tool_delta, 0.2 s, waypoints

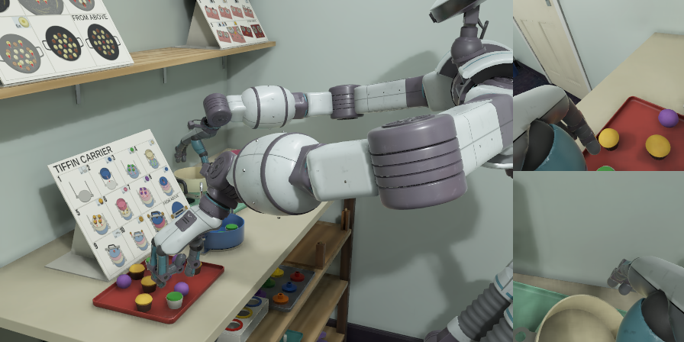R -211 564 1863, 0 100 0, -61 0 79, 119, tips 21 -37 138, 30 152 138, 6 152 139. L -164 557 1066, -8 96 26, 80 -9 59, 27, tips 21 -25 153, 22 -91 155, 9 -55 93. Base. Camera 635, 0 29 96, 100 -1 0

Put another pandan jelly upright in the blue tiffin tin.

R500500499500500499500t500500500i500500500m500500500 L494494509501500500499t500500500i500500500m500500500 B500500500
